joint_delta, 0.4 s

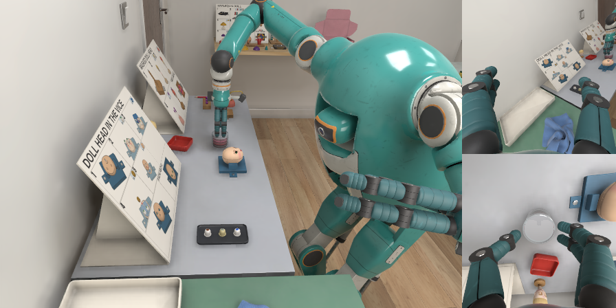R joints 55 111 -48 135 -89 64 155, 335 -368 821, 0 0 -100, 30 95 0, 59, tips 0 -38 146, 12 37 146, -12 38 146. L joints 26 51 60 108 -61 86 -147, 413 411 1118, 62 -79 -7, -73 -54 -41, 126, tips 0 75 145, 12 -74 147, -12 -74 147. Torso joints 401. Base. Camera 676 667 1346, -30 -81 -50, -94 33 3

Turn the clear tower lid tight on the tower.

R489502513501498502023470t500513500i500487500m500482500
